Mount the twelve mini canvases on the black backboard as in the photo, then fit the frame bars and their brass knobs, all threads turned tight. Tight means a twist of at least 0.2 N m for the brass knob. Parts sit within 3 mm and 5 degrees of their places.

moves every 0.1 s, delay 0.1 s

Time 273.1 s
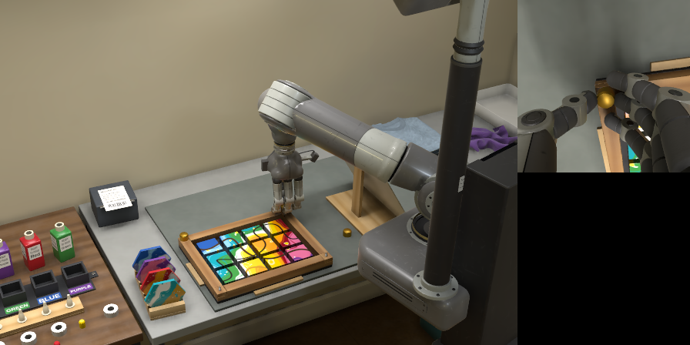C532 R517822732500600500517500401020t500480676i530512676m500523679r470513676e514703647

R501500500500514500500t500506498
R500500500t500508497m500488496
Ri500499500m500487496
Rt500509497
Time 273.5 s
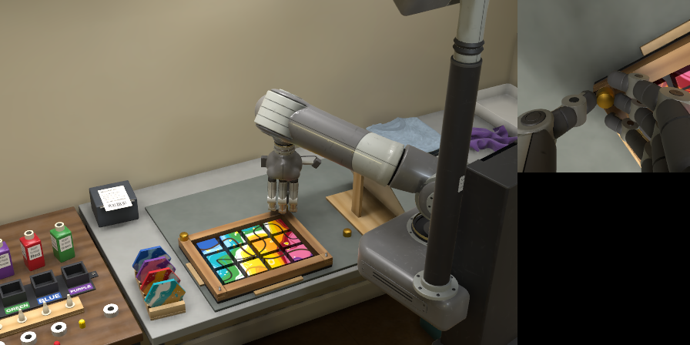C532 R517822732500600501489501401020t500479676i530513676m500522679r470513676e513706645

Rt500505499m500493498
R500499499499498500500t500501500i500501500m500499500
R500499499500495500500t500498500i500502500m500501500r500501500
R500500498500491500500t500497500i500504500m500503500r500503500
R500500498500483500500t500496499i500505500m500504499r500505500
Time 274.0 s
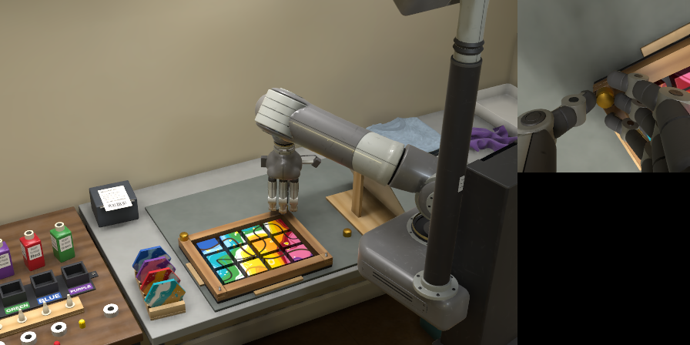C532 R517822732500600500493500400022t500478676i530513676m500523680r470513676e513705646

R500500499500472500500t500495500i500509501m500505500r500509501
R501500499500461500500t500495499i500509501m500502499r500509501
R501499500500453500500t500497500i500507501r500507501
R501500500500448500500t500499500i500504501m500499499r500504501
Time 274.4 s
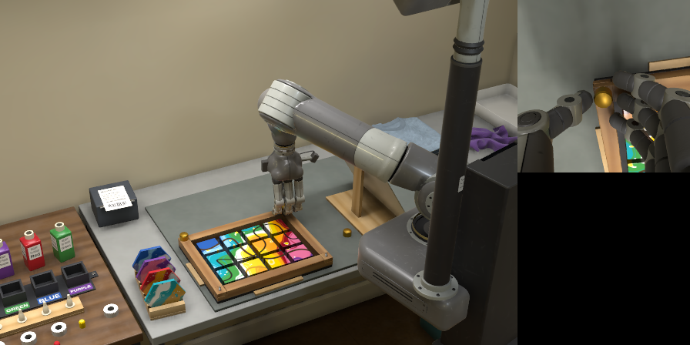C532 R517822732500600500534500406031t500473676i530521677m500527679r470521677e516700648

R501500500500445500500i500502501r500502501
R500499500500444500500i500502501m500499500r500502501
R500499500500444500500
R500500501500444500500
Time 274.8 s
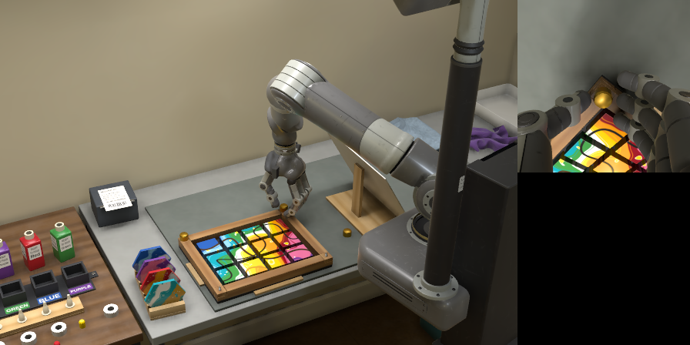C532 R518822732500600500593500463031t500472676i530525678m500526678r470525678e523692654

R500500501500444500500
R500499500500444500500
R500499500500444500500
R500500500500444500500
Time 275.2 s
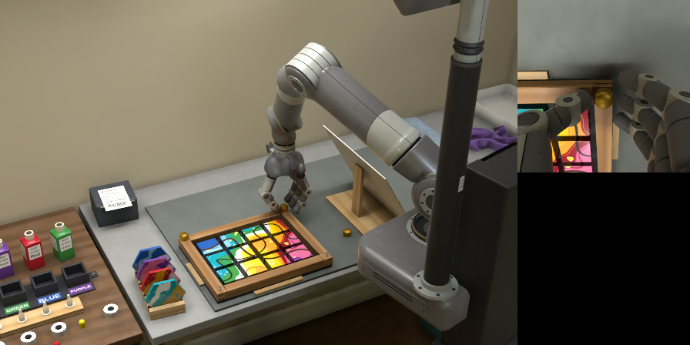C532 R517822732500600500593500538031t500472676i530526678m500526678r470526678e531685661

R500500500500444500500
R500500500500444500500
R500500500500444500500
R500500500499444500500
